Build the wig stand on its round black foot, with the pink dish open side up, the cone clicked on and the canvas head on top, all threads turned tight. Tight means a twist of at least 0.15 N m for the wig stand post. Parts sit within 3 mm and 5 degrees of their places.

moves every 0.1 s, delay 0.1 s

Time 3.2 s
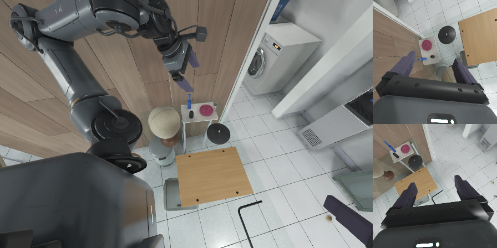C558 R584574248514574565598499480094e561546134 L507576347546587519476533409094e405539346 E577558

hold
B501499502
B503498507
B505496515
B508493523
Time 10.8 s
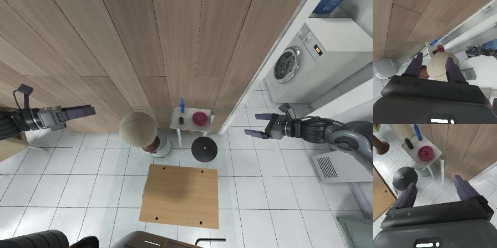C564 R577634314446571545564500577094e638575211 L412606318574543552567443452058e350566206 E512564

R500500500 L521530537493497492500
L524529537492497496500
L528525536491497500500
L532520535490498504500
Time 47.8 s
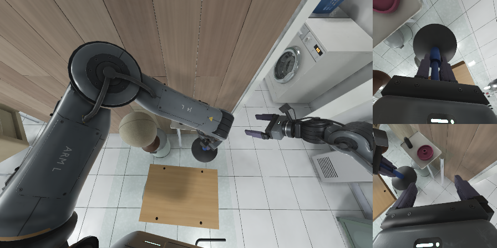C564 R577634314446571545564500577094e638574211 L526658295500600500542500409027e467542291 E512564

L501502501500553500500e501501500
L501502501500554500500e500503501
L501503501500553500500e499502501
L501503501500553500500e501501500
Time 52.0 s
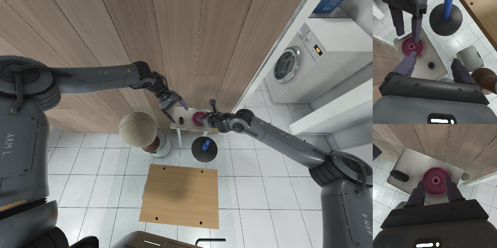C564 R523666342470576557589500546052e604594257 L492647332550581469430517430088e413553298 E512564

R493526513
R494522511500500500468
R496515507
R498508504
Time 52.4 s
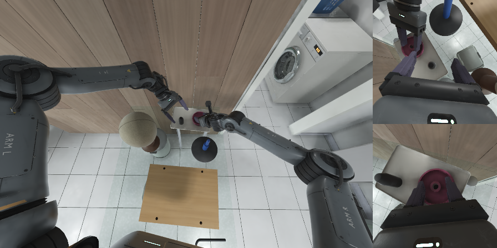C564 R521674346470577557589500546052e598598260 L492647333550581469430517430088e413553298 E512564

hold
R500501500
hold
hold
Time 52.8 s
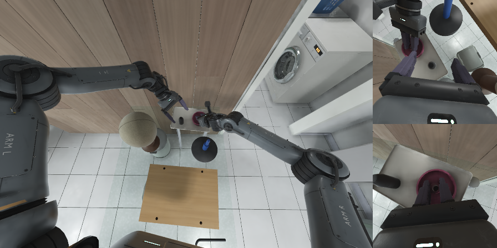C564 R521675346470576557589500546025e597599260 L492647333550581469430517430088e413553298 E512564

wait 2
R500495499 L495502502499499499500
R501488497500499500500 L489504504498498496500
R501478495500498500500 L479507506496496493500
R500469490500496500500 L470510508495494491500
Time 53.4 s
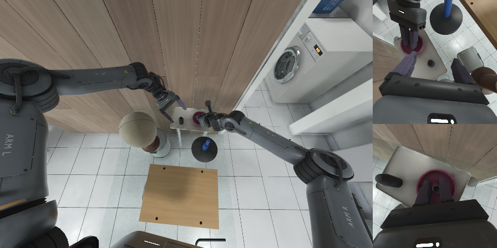C564 R521670345469577557588500548025e599596259 L487649334556577468434518427088e408557297 E512564

R501460486500495500500 L461512511494492488500
R502456481499495500500 L456514512493491486500
R502455477499495500500 L453515509492490486500
R501456474500494500500 L452514506492490487500
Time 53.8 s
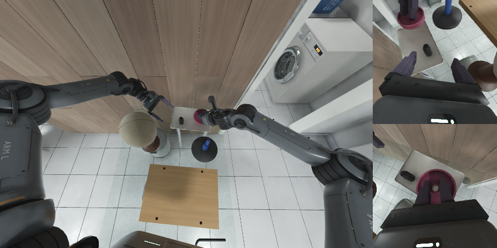C564 R522651337465577554584500554025e607587257 L469655339574561470448521417088e394569292 E512564

R501457471500494500500 L452513501493490487500
R501460469500494500500e516476490 L452512496493490487500
R501465464499494500500 L453511488492489488500
R501471460499495500500 L456509481492489488500
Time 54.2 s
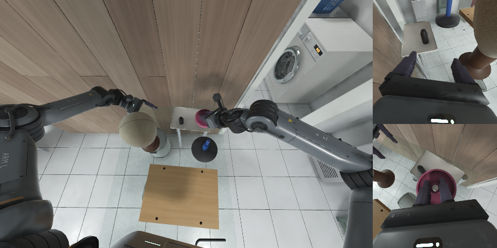C564 R522633323460576551579500562025e615578252 L447660337588542477466520408088e380580282 E512564

R502482457500495500500 L461507473492489488500
R503491455500494500500 L466504465492489488500
R503500458499495500500 L474501458491489489500
R503506466499496500500 L481498456490490489500
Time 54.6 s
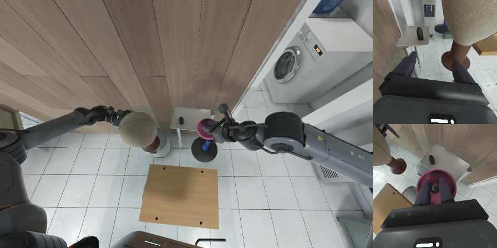C564 R523628304457576548574500567025e623575244 L432662322597523488485512402088e365587264 E512564

R502507477499497500500 L490496458491492490500
R502506486500498500500 L496496463493493492500
R501504494 L500497475495495494500
L502499484496497496500
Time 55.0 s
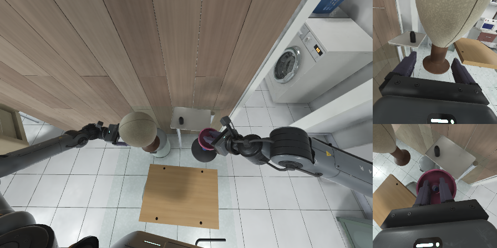C564 R524631297455577546572500570025e625577239 L429660306599511497497502400088e358588249 E512564

L503499493
hold
L500500500
hold
hold
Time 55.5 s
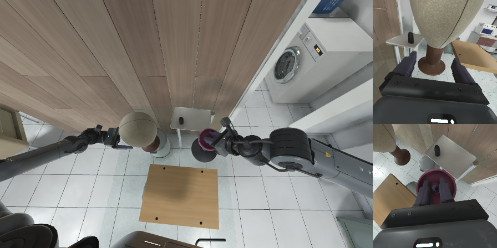C564 R524631297455577546572500570025e625577239 L430660304600509498498500400088e357588248 E512564

R500502500
R500504500
R500506500
R500508500
R500509500
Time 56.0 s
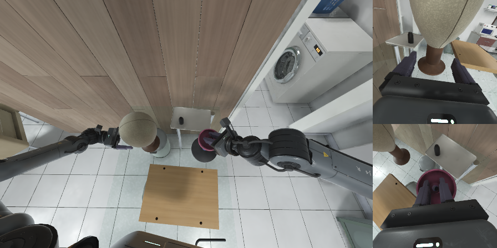C564 R524633297455577546572500570025e625579239 L430660304600509498498500400088e357588248 E512564

R501509500
R501506500
R500504500
hold
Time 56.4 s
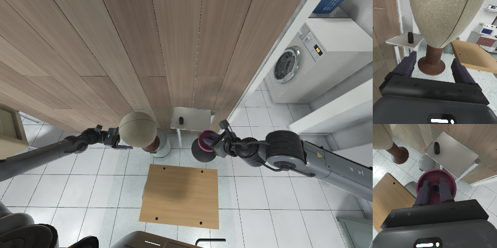C564 R524636297455576546572500570025e625580238 L430660304600509498498500400088e357588248 E512564

hold
hold
R500504500
R500510500
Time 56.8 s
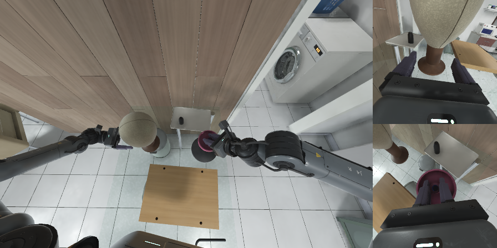C564 R524637297455577546572500570025e625581238 L430660304600509498498500400088e357588248 E512564

R500518499e499506498
R500522500
R500522500
R500519499
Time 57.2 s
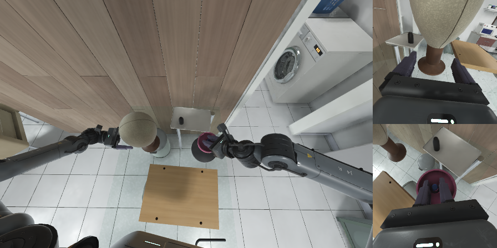C564 R524645297455577546572500570025e625585237 L430660304600509498498500400088e357588248 E512564

R500512500
R500506500
hold
hold
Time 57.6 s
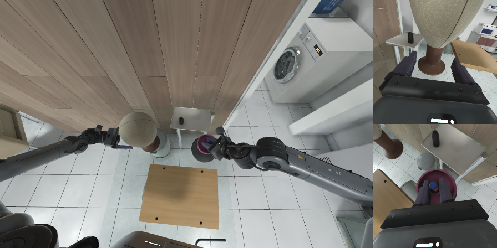C564 R524649297455576546572500570025e625587237 L430660304600509498498500400088e357588248 E512564

R501501500500500500515
hold
hold
hold
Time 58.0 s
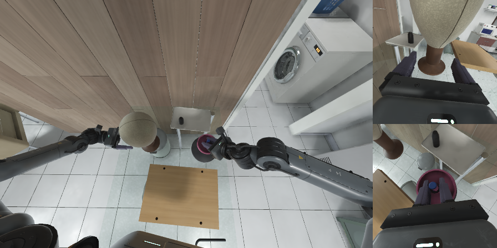C564 R524649297455576546572500570025e625587236 L430660304600509498498500400088e357588248 E512564

hold
hold
R500497500
R500493499
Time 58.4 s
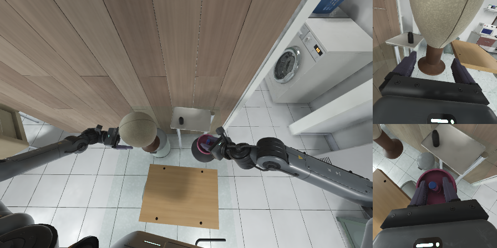C564 R524649297455576546572500570040e625587236 L430660304600509498498500400088e357588248 E512564

R499487501499500499500
R496481505498499498500
R491481511497499497518
R487485518495501495500
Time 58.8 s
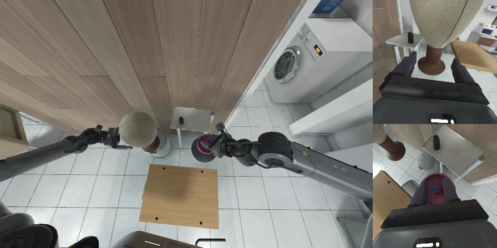C564 R522642299457579544571500570040e622582242 L430660304600509498498500400088e357588248 E512564

R481493525495502494500
R476504531495504494500
R473513533496506494500
R472518534499507496500
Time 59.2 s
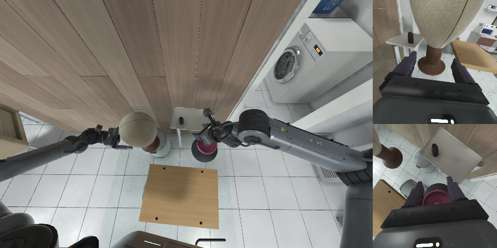C564 R512643312466585540575499566058e605579260 L430660304600509498498500400088e357588248 E512564

R474521533501506498500
R475524532503505501500
R477522530505504504500
R482520524505503506500e489516502
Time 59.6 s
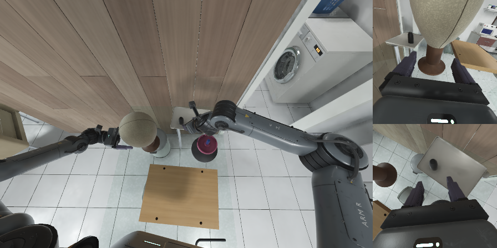C564 R501653326469584545580498560058e592585267 L430660304600509498498500400088e357588248 E512564

R488516518505502506500
R493510512504501504500
R496505506503500503500
hold
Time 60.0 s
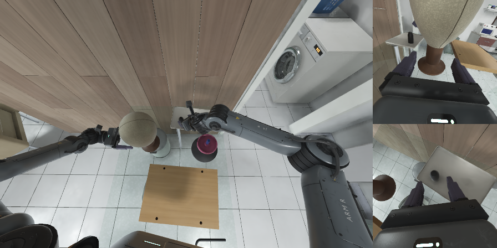C564 R497657332464579550581500558058e590590267 L430660304600509498498500400088e357588248 E512564

R501501500
hold
hold
R498503502
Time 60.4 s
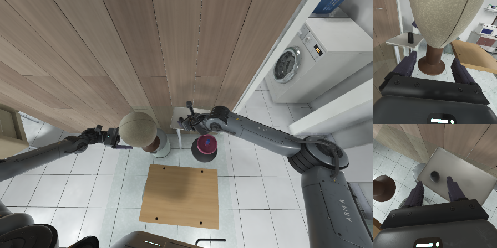C564 R497658332464579550581500559058e590590267 L430660304600509498498500400088e357588248 E512564

R496508504
R493515508
R491521512
R489525514
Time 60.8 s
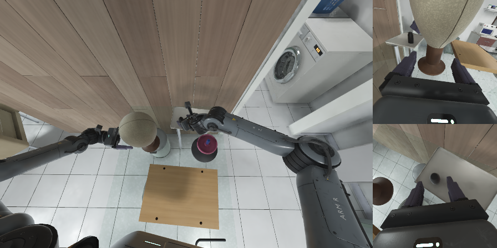C564 R494665336464579550581500559058e586593268 L430660304600509498498500400088e357588248 E512564

R490525514
R491522513
R493518510500500500460
R495511506500500500460
